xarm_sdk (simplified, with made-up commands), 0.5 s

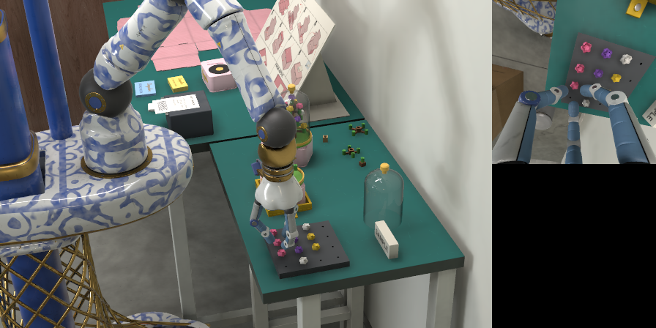R 361 -309 63, 0 0 -100, 97 -24 0, 23, tips 0 -19 147, 17 10 147, -17 9 147. Base. Camera 89 -1597 1053, 14 84 -53, 98 -19 -5
arm.set_servo_cartesian([360.6, -309.0, 62.5, -179.9, -0.2, 75.9])
arm.set_gripper_position(137)
arm.move_thumb(0.0, -19.0, 146.5)
arm.move_index(17.2, 9.8, 147.0)
arm.move_middle(-17.1, 9.4, 147.1)
base.move(0.0, 0.0, 0.0)

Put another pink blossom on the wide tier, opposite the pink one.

arm.set_servo_cartesian([361.5, -307.9, 32.3, -179.9, -0.2, 76.0])
arm.set_gripper_position(136)
arm.move_thumb(0.0, -18.9, 146.5)
arm.move_index(17.3, 9.8, 147.0)
arm.move_middle(-17.2, 9.5, 147.0)
